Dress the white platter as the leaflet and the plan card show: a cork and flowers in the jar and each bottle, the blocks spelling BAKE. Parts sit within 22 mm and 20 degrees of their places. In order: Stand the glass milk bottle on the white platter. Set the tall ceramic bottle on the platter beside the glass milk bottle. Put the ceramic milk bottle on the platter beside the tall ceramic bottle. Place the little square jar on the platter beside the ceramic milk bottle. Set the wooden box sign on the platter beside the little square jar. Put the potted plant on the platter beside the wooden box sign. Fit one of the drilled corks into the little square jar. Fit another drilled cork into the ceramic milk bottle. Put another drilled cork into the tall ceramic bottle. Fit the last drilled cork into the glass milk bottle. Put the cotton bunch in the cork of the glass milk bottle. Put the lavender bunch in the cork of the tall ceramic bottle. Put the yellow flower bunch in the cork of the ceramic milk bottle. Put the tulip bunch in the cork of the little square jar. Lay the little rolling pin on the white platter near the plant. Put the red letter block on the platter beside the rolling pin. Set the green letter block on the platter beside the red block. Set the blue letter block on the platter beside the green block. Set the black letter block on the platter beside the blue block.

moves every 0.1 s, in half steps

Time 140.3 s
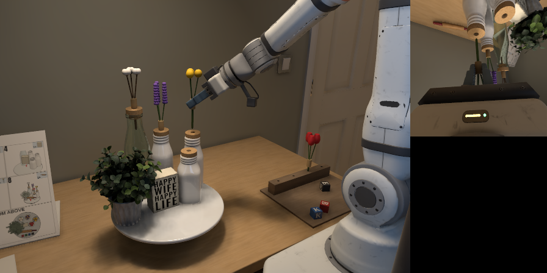C521 R490558463424560526467500406015e580474383

hold
hold
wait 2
R500508500
R500516500
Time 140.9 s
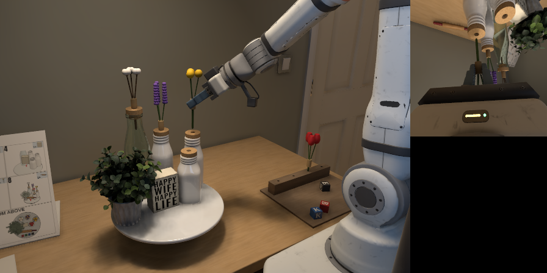C521 R491558463424560526467500406015e580474384

R501522502
R503524501
R502534499
R501546497
